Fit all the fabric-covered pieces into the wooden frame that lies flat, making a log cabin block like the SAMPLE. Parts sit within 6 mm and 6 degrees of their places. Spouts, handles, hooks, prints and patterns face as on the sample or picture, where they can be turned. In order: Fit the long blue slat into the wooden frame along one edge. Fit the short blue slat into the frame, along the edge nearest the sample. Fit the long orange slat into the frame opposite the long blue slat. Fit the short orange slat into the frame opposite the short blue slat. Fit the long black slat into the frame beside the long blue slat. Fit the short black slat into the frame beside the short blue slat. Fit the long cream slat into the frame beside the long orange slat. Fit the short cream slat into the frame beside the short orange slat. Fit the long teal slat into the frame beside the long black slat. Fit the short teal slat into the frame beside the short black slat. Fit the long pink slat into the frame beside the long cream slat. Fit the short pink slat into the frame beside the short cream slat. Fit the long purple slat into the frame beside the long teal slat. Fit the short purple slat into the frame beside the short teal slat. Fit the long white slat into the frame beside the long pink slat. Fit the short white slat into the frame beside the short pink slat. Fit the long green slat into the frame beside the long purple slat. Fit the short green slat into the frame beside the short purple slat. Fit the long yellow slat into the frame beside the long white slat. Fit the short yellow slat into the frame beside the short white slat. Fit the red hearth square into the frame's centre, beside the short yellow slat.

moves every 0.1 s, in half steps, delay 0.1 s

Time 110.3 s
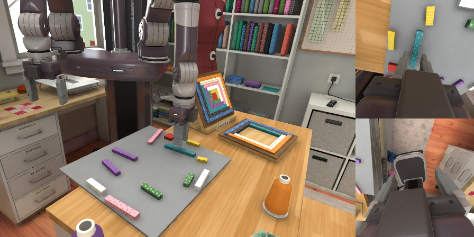C525 R398571428500600499401501515094e393457460 L508598414500600500452500412031e504475425

L502530496
L502524498
L502516496
hold
hold
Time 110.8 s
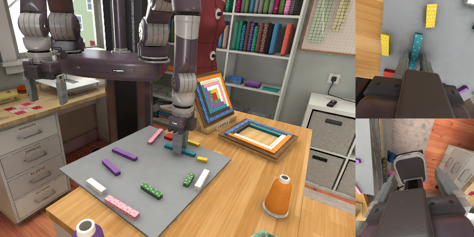C525 R398571428500600499401501515094e393457460 L508604414500600499452499412031e505481422

L502504498500500500469
hold
hold
hold
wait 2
L502492498
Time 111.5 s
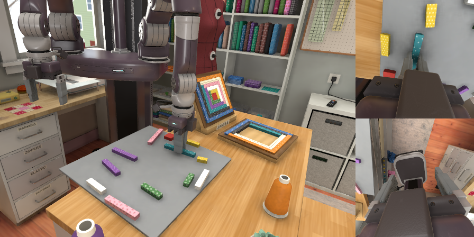C525 R398571428500600499401501515094e393457460 L508604414501600499452499412015e505481422

L502480498
L502466498
L504458498
Re493488519 L512468499502508502500e495454542
L526484500502516502500
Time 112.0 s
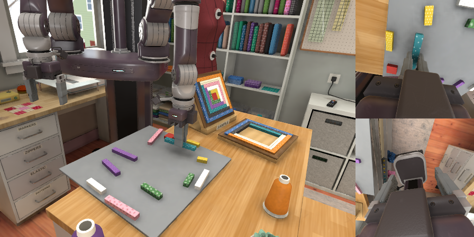C525 R398571428500600499401500515094e393457460 L508597414501600498452499412015e504474426

L540492503500526500500
L551490506500532498500
L555488510500536498500
L557488512500538500500
L557490512502538500500
